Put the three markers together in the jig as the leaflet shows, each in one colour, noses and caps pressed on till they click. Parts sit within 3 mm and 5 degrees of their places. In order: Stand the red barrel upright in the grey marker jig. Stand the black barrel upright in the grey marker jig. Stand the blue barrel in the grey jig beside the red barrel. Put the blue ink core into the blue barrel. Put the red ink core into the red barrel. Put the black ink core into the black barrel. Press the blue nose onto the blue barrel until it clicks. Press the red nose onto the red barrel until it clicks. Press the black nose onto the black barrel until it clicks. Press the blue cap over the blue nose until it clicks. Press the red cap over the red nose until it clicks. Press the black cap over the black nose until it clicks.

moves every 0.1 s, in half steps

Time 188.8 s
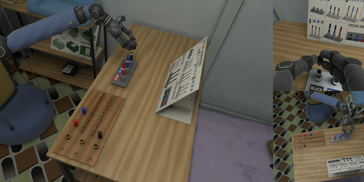C549 R511676491578562488484502401006t500487676i515513678m485519678e348660446

hold
Ri500495498
hold
R496500501
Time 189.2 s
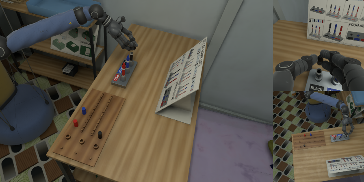C549 R511676491578562488484502401006t500487676i515513678m485519678e347661446

R491506504
R484514504501500502500
R484516504e489506498
R486516503501500502500e490506497
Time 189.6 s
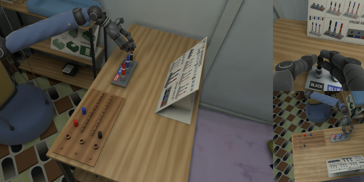C549 R508679491577563489484502401006t500487676i515513678m485519678e345662445

R492516501e493504503
R496516501e494504507
R499514503e496502506
R499512503e495502504
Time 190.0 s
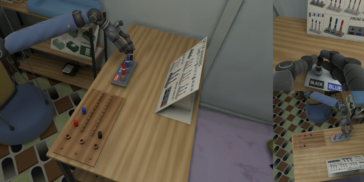C549 R507683491577563489484502401006t500487676i515513678m485519678e344663446

R499512503e495502504
R499516503e496502506
R499514503e496502506
R498514501500500500500m500492497e495502504
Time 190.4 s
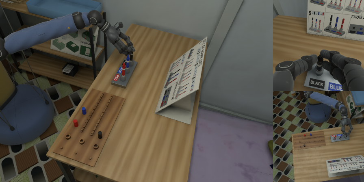C549 R507685492577563489484503401006t500487676i515513678m485519678e343663446

Rt500509496i500494498m500491497
Rt500510495i500494497m500490496
Rt500511495i500493497
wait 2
R498504501
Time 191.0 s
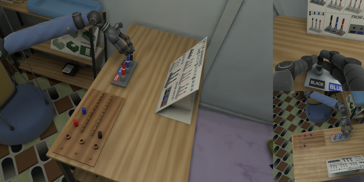C549 R507685492577563489484503401005t500488676i515513677m485518677e343663446

R498494501
R500486500
R500478500
Rt500507497i500496499m500493498
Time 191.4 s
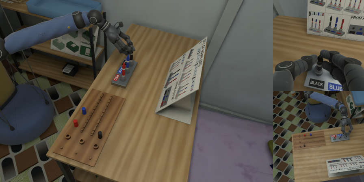C549 R508684491577563489484503401005t500488676i515513677m485518677e343663446

R497490503
hold
hold
hold
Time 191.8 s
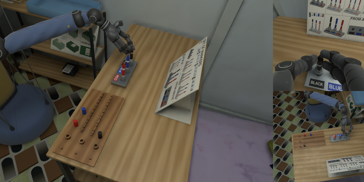C549 R507683491577563489484503401006t500488676i515513678m485519678e344663446

R498506501
R498512501t500505498i500497498m500494498
R499512503t500502499i500499499m500498499
R499504503t500499500i500501500m500501500
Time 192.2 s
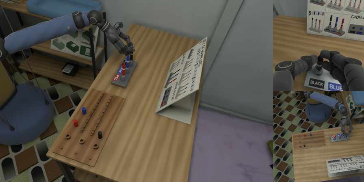C549 R507685491577563489484503401007t500487676i515514677m485519678e343663447

Rt500498500i500502500m500502500
Rt500497500i500503500m500503500
Rt500496500i500505500m500504500
Rt500487500i500511500m500510500
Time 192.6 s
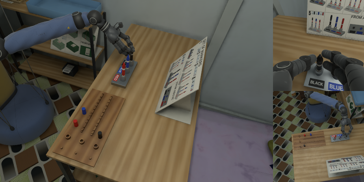C549 R507685491577563489484503401014t500483676i515518678m485523678e343663447

R499498503t500489500i500509500m500507500
Rm500502500
hold
R499486503
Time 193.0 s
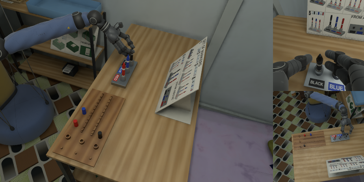C549 R507685491577563489484503401030t500473676i515525678m485527678e343663447

R498472501e510494492
R495450498e513492484
R490434491e514492480
R475438467499498498500e492504462
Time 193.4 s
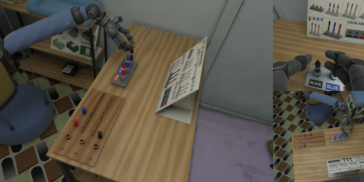C549 R506674490577563489484503401030t500473676i515525678m485526678e345662444

R455452438498496494500e459520443
R440480416496494491500t500500501e427536436
R435506411496494489500e405540440
R436522411498494488500e395540443
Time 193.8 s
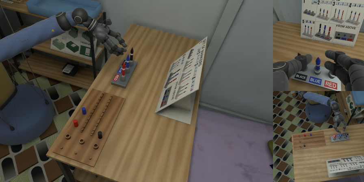C549 R494672472581558491488502401030t500473677i515525678m485526678e331668430

R436528411498496488500e392534445
R437532413497498486500e393528442
R436532415496498484500e394520439
R436530415497500486500e398514440
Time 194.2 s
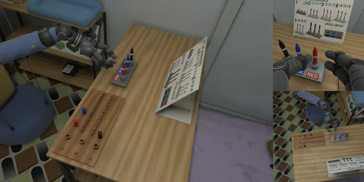C549 R481678453586550492490501400030t500473677i515525678m485526678e309674418

R437530413497502486500e403506440
R438530414496504484500e408502443
R437530413496506484500e410498448
R438530414497510486500e415496457
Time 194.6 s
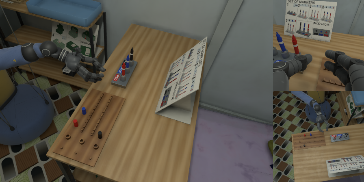C549 R468684434591540488487500401030t500473677i515525678m485526678e288675406

R439530416497512486500e420494464
R439530416497512486500e422494469
R438530414496514489500e426492474
R440530414496514489500e433490476
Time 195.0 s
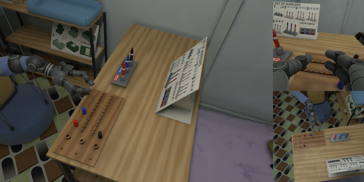C549 R455691415592532479478500402030t500473677i515525678m485526678e271674399

R441532417496514489500e438488478
R452534428496512491500e451490484
R466532444498508494500e466492489
R484528468499506496500e483496496
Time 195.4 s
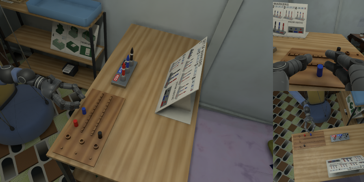C549 R446699400592527472471500404030t500473677i515525678m485526678e261671395

R495522487
R501512497
hold
hold
hold
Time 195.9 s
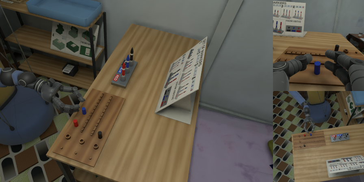C549 R446701399592526471470500405030t500473677i515525678m485526678e260671395

R507520502501500502500
R515540501
R517544500501500502500
R513534500t500505500i500497501m500497501
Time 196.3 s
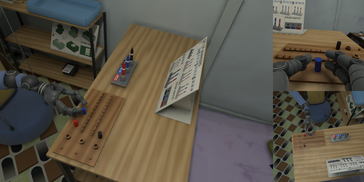C549 R448708399592527471470500405030t500473677i515525678m485526678e263672397

R506524500t500506500i500496501m500496501
R503514501m500495500
R501506502t500506500i500494500m500494500
R501502502t500506500i500494500m500494500
